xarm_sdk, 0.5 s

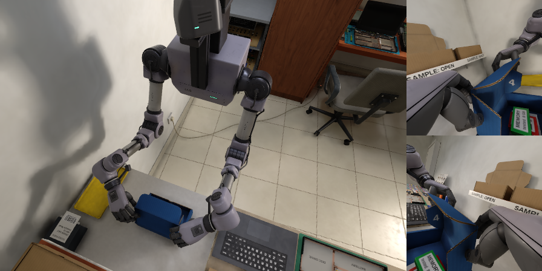R 594 -93 986, 11 54 -84, 74 52 42, 30, tips 14 24 124, 22 69 125, 5 69 125, -13 69 122, -33 70 109. L 594 94 986, 10 -54 -84, -74 52 -43, 29, tips 14 -24 125, 22 -69 126, 5 -69 126, -13 -69 122, -33 -70 109. Base. Camera 713 234 1921, -51 -18 -84, -35 94 1
right.set_servo_cartesian([593.6, -93.0, 986.0, 153.1, -20.0, 134.7])
right.set_gripper_position(267)
right.move_thumb(13.6, 24.1, 124.4)
right.move_index(22.5, 69.2, 125.1)
right.move_middle(5.0, 69.2, 125.4)
right.move_ring(-12.8, 69.5, 121.8)
right.move_little(-32.9, 69.9, 109.2)
left.set_servo_cartesian([593.5, 93.9, 985.6, -153.1, -20.0, -135.3])
left.set_gripper_position(260)
left.move_thumb(14.0, -24.4, 124.6)
left.move_index(22.4, -69.0, 125.8)
left.move_middle(5.0, -68.5, 125.5)
left.move_ring(-12.7, -68.9, 121.7)
left.move_little(-32.8, -69.6, 109.2)
base.move(0.0, 0.0, 0.0)

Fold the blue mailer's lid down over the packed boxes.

right.set_servo_cartesian([558.4, -90.9, 947.3, 153.1, -20.1, 134.7])
right.set_gripper_position(254)
right.move_thumb(16.6, 25.1, 124.4)
right.move_index(22.4, 69.3, 125.1)
right.move_ring(-13.2, 69.6, 121.9)
right.move_little(-32.7, 69.7, 109.2)
left.set_servo_cartesian([558.7, 92.8, 947.2, -153.1, -20.2, -135.3])
left.set_gripper_position(249)
left.move_thumb(16.1, -25.7, 123.6)
left.move_index(22.8, -68.3, 125.3)
left.move_ring(-13.2, -69.4, 121.8)
left.move_little(-33.0, -69.4, 109.1)
